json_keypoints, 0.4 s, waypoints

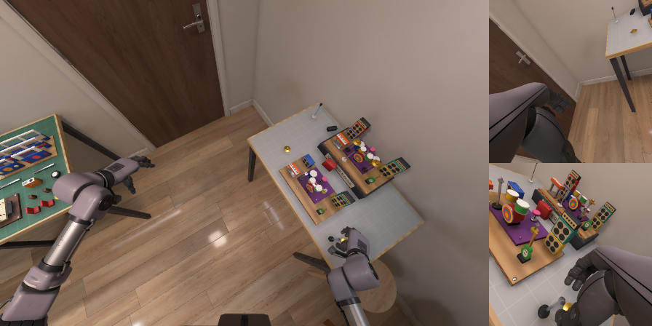R 200 -394 899, 0 0 -100, 77 -64 0, 37, tips 15 21 124, 23 73 125, 5 73 125, -11 40 66, -27 37 60. L 419 391 1030, 0 0 -100, -93 37 0, 96, tips 15 12 123, 26 -105 124, 5 -106 125, -16 -106 122, -40 -102 103. Base. Head 0 69. Camera 216 0 1707, 36 0 -93, 0 -100 0
{"right": {"points": [200.8, -394.0, 1018.6, 178.5, -375.5, 898.7, 222.5, -412.4, 898.6], "thumb": [15.1, 20.6, 124.3], "index": [22.8, 72.9, 125.3], "middle": [5.0, 73.2, 125.1], "ring": [-11.3, 40.1, 66.1], "little": [-27.0, 37.5, 59.7]}, "left": {"points": [419.4, 391.1, 1150.0, 365.4, 412.9, 1030.1, 473.0, 369.5, 1029.9], "thumb": [15.1, 12.0, 123.1], "index": [25.9, -105.5, 124.4], "middle": [5.0, -106.2, 125.3], "ring": [-16.1, -106.3, 121.7], "little": [-39.7, -102.1, 103.2]}, "base": [0.0, 0.0, 0.000], "head": [0.002, 1.200]}

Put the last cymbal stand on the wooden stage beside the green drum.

{"right": {"points": [200.4, -392.6, 937.9, 181.3, -376.8, 817.9, 219.1, -408.4, 817.9], "thumb": [15.1, 25.6, 124.3], "index": [22.8, 67.9, 125.3], "middle": [5.0, 68.3, 125.1], "ring": [-11.3, 40.4, 66.5], "little": [-27.1, 36.8, 59.7]}, "left": {"points": [419.5, 391.4, 1150.4, 365.6, 413.2, 1030.5, 473.1, 369.8, 1030.3], "thumb": [15.0, 11.9, 123.1], "index": [25.9, -105.4, 124.4]}, "base": [0.0, 0.2, 0.000]}
